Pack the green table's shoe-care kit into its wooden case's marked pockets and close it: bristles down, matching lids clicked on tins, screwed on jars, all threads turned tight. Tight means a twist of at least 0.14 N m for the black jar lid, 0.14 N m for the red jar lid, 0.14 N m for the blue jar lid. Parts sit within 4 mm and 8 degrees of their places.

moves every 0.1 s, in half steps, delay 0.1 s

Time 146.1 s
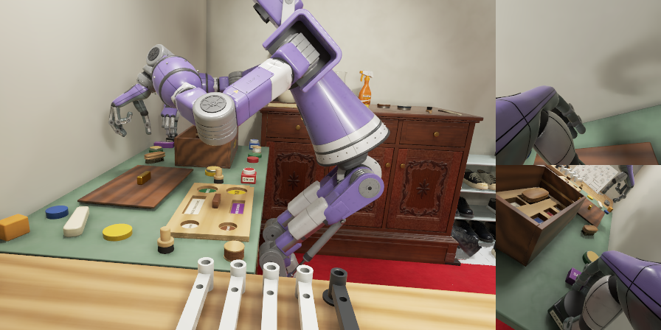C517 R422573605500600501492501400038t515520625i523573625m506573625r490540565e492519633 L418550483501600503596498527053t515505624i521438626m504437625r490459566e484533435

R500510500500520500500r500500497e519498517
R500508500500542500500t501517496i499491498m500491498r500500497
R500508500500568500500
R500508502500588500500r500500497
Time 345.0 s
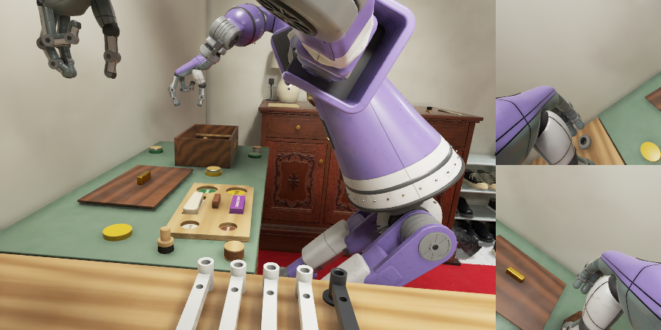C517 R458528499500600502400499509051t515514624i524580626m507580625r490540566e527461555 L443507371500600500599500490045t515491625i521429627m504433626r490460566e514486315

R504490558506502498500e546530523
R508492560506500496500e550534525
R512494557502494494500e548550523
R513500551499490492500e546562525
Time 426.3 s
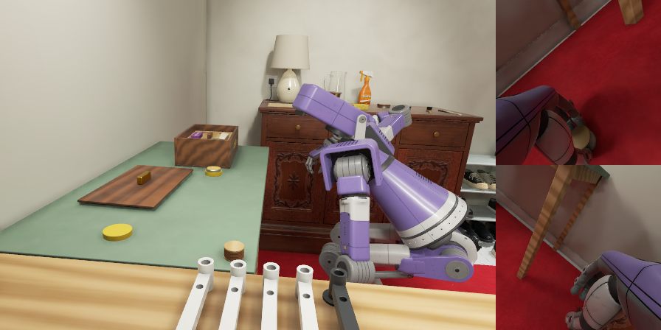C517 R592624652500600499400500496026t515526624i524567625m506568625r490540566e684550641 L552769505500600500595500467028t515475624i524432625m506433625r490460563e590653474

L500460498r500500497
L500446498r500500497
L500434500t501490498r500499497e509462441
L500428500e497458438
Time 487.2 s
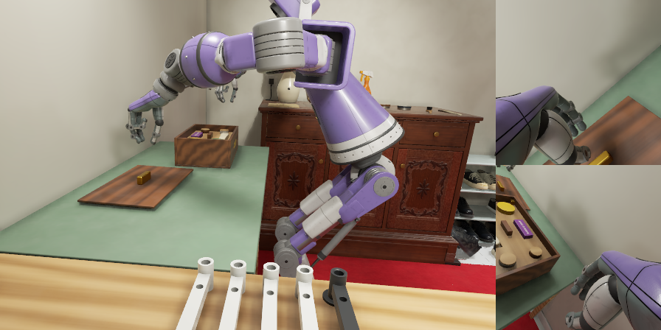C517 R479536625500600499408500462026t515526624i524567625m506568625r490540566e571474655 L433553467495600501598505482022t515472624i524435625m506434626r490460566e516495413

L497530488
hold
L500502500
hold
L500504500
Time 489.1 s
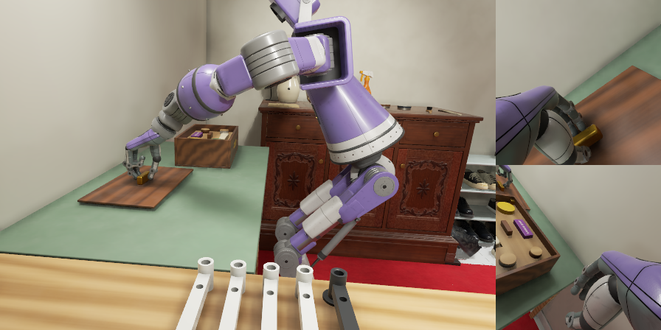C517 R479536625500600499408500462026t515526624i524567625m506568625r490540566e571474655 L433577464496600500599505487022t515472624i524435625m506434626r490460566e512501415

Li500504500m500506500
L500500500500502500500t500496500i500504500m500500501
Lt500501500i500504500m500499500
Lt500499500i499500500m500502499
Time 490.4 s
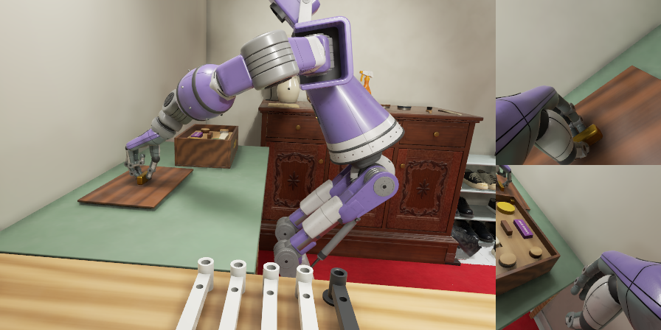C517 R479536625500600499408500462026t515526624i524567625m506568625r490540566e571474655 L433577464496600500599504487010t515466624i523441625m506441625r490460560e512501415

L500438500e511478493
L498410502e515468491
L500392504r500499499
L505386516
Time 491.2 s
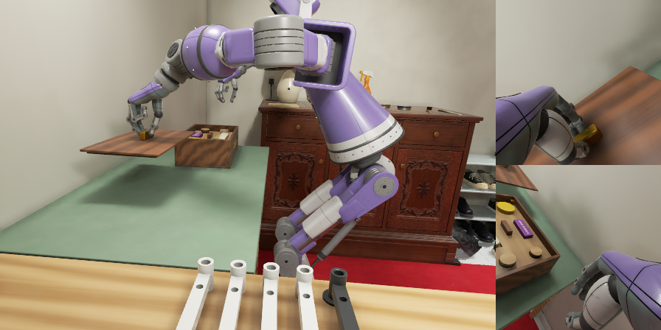C517 R479536625500600499408500462026t515526624i524567625m506568625r490540566e571474655 L435546471495600500599505487010t515466624i523440625m506441625r490458556e515493414

L537488603500496500500
L539496603
L541496605
L541498603500498498500e423488561
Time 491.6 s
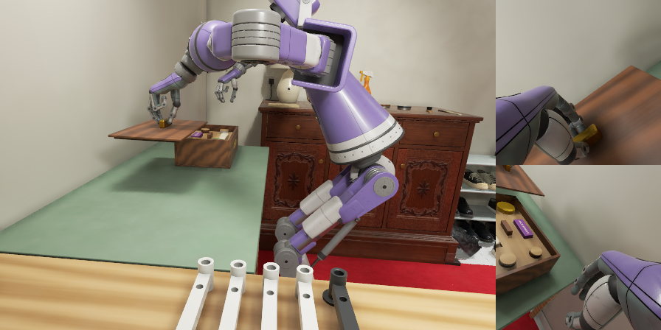C517 R479536625500600499408500462026t515526624i524567625m506568625r490540566e571474655 L444542494495600500599505490010t515466624i523441625m506441625r490457556e499490423

L541498605e420490571
L539498605500498500500e419492587
L539498603502498500500e426494594
L539496603502498500500e432490602
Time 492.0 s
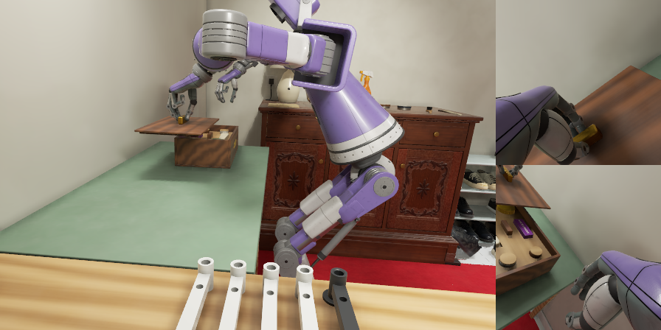C517 R479536625500600499408500462026t515526624i524567625m506568625r490540566e571474655 L453542516495600500600505492010t515466624i523441625m506441625r490457556e483488440

L541498603500498500500e437492614
L541498605500498500500e446492623
L541500603500496500500e456500624
L538498599e468504619
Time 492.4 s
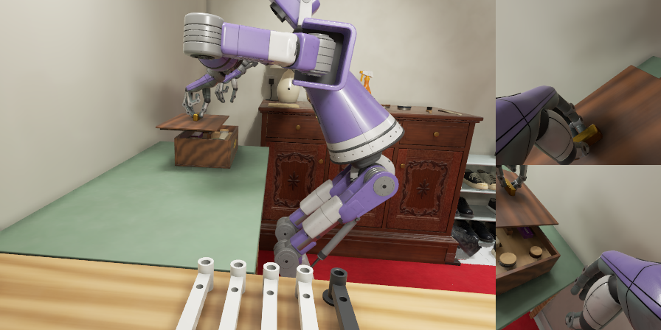C517 R479536625500600499408500462026t515526624i524567625m506568625r490540566e571474655 L461542537495600500600505493010t515466624i523441625m506441625r490457556e472487465

L535504587500498500500e481506610
L525516562e490512579
L513528533e495516541
L503524510e499512512
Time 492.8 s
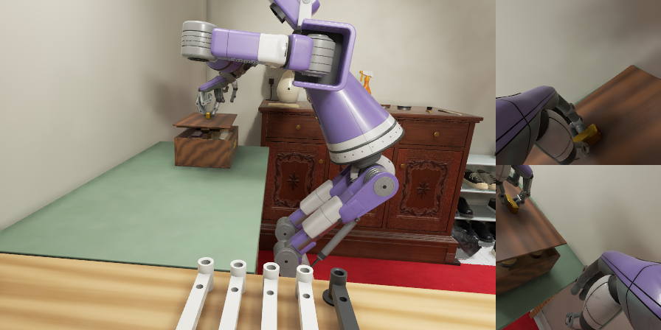C517 R479536625500600499408500462026t515526624i524567625m506568625r490540566e571474655 L468545554495600500600505495010t515466624i523441625m506441625r490457556e469490482

hold
L500498500
hold
hold
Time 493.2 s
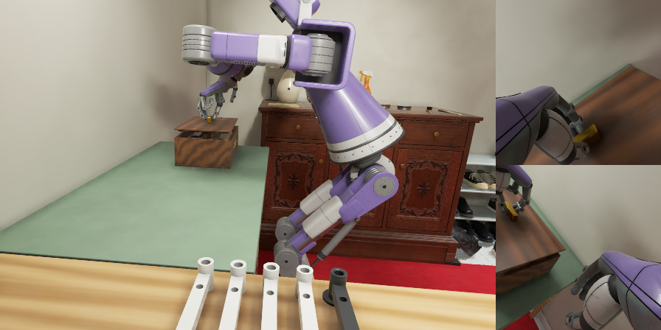C517 R479536625500600499408500462026t515526624i524567625m506568625r490540566e571474655 L468547554495600500600505495010t515466624i523441625m506441625r490457556e469491483

L500504498496502504500
L498510498495502506500
L498510498495502508500
L498504500495500508500t501479492i499509497
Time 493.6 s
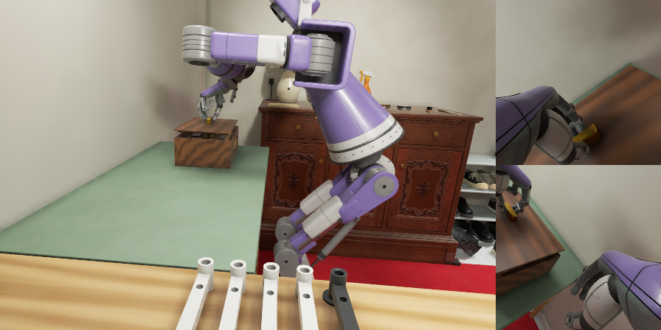C517 R479536625500600499408500462026t515526624i524567625m506568625r490540566e571474655 L468548554493600498600507494010t515466624i523441625m506441625r490457556e469491483

L500504500
L500506502
L500506504
L500502506
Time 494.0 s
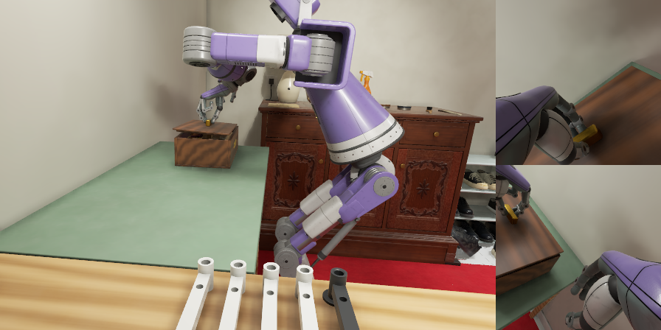C517 R479536625500600499408500462026t515526624i524567625m506568625r490540566e571474655 L467550554489599496599511494010t515466624i523440625m506441625r490457556e469492485

L501498508
L502500506502500500500
L502504504506500500500
L502508502508502499500
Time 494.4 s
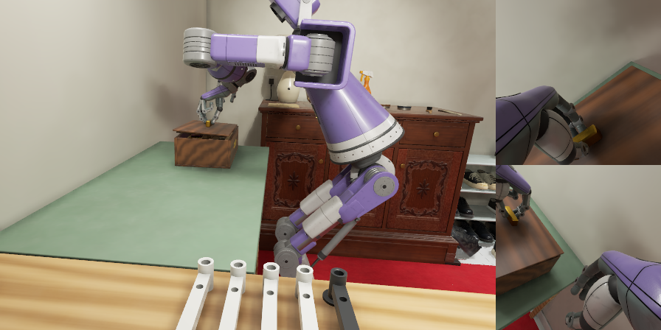C517 R479536625500600499408500462026t515526624i524567625m506568625r490540566e571474655 L467551555489599496599511494010t514466624i523441625m506441625r490457556e469492486

L504506500
L508502499
L512498499
L512498499500500498500
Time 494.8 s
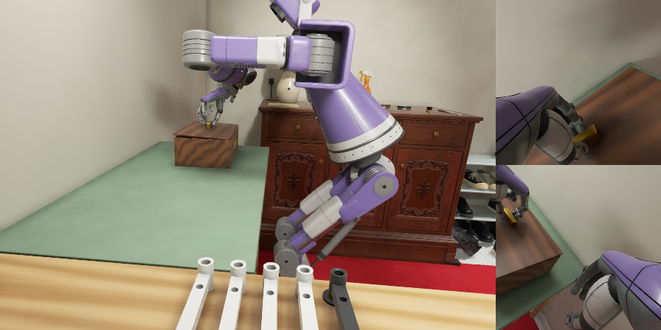C517 R479536625500600499408500462026t515526624i524567625m506568625r490540566e571474655 L468552554489599499599511494010t514466624i523440625m506441626r490457556e469494485

L506500500500500496500
L500502500499500492500
L498504500499500492500
L498506500499500492500
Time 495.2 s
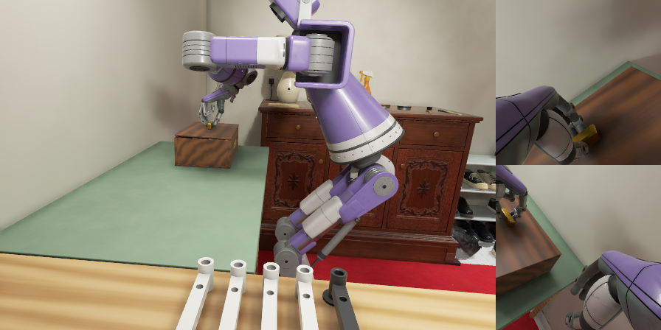C517 R479536625500600499408500462026t515526624i524567625m506568625r490540566e571474655 L469553554492600499599508494010t514466624i523440625m506440626r490457556e469494484

L496504500m499512494
L496500500
hold
hold
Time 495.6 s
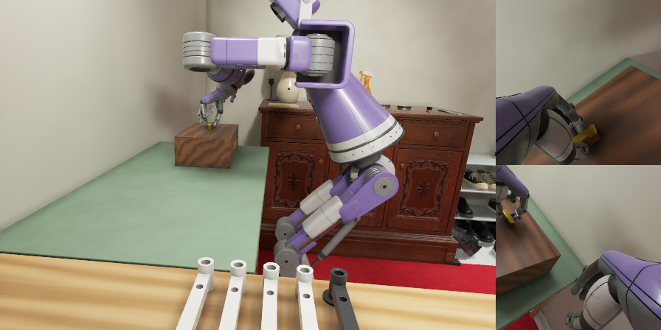C517 R479536625500600499408500462026t515526624i524567625m506568625r490540566e571474655 L468553554495600499600505494010t514466624i523441625m506441625r490457556e469495483

hold
L498502500500498500500t501489497i500504499m500506498
Lt500499500i500500501m500501500
L500500500t500501500i500499500m500499500
L500500500500502500500t500501500i500498500m500498500
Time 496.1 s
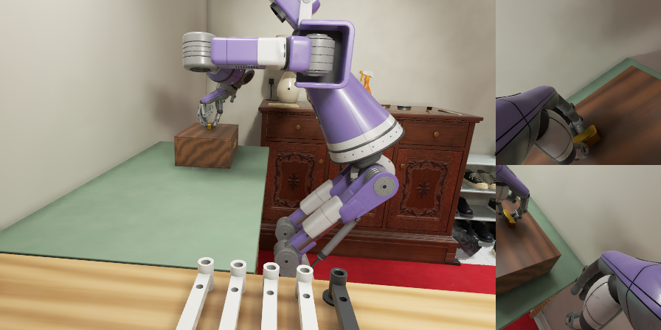C517 R479536625500600499408500462026t515526624i524567625m506568625r490540566e571474655 L468553554495600499600505495013t514468624i523440626m506440626r490457556e469495483

Lt500501499i500498499m500498499
L500496496t500502500i500497500m500497500e500490496
L499480482i500498500m500498500e500478480
L497460464t500501500
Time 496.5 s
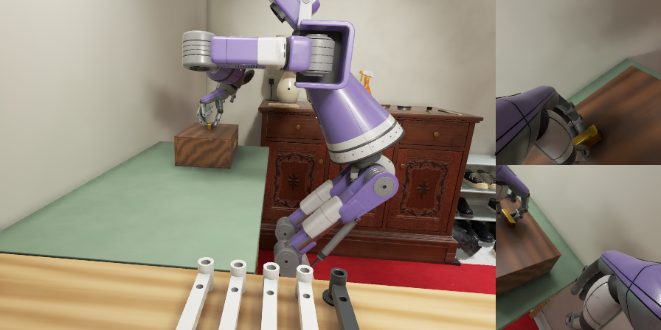C517 R479536625500600499408500462026t515526624i524567625m506568625r490540566e571474655 L468553554495600499600505494018t513470624i523437625m506437625r490457556e469494483

L495444444t501500500m500499500r500501504
L494436430i500499500r500501505
L494430424t501500500m500499500r500501505
L494434426t501500500r500501505e527458413
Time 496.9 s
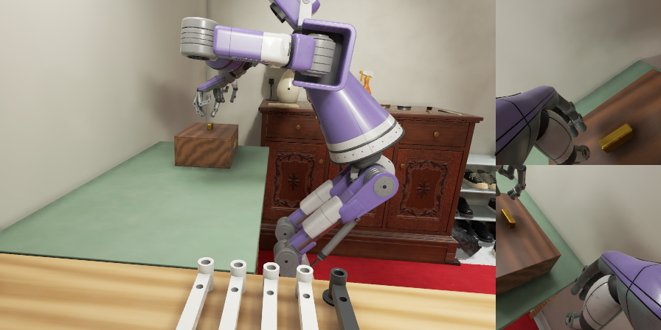C517 R479536625500600499408500462026t515526624i524567625m506568625r490540566e571474655 L467541541495600500600505494019t514471624i523436625m506436625r490458560e470488471

L495444438r500501505e530462429
L496458454r500501504
L498478474
L497490492
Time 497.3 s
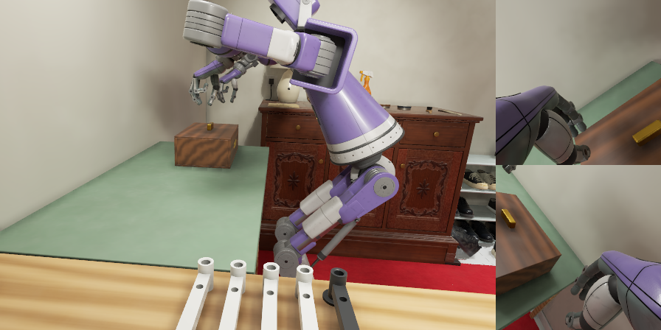C517 R479536625500600499408500462026t515526624i524567625m506568625r490540566e571475655 L466530530495600500600505494019t515471624i523436625m506436625r490459565e476481455

hold
hold
hold
hold
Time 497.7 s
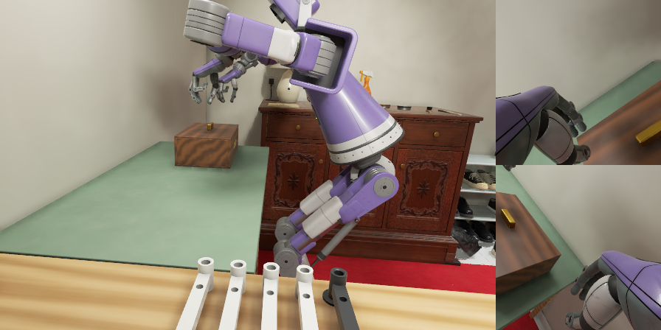C517 R479536625500600499408500462026t515526624i524567625m506568625r490540566e571475655 L466530529495600499600505494019t515471624i523436625m506436625r490459566e476480454

hold
hold
hold
hold
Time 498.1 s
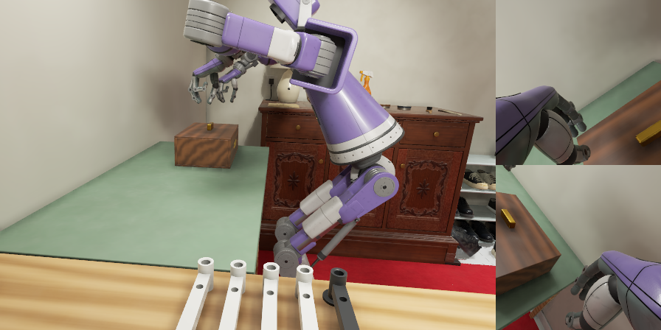C517 R479536625500600499408500462026t515526624i524567625m506568625r490540566e571475655 L466530529495600499600505494019t515471624i523436625m506436625r490459566e476480454

hold
hold
hold
hold
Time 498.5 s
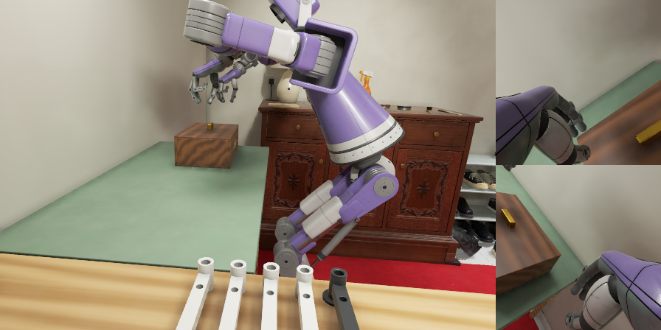C517 R479536625500600499408500462026t515526624i524567625m506568625r490540566e571475655 L466530529495600499600505494019t515471624i523436625m506436625r490459566e476480454

done
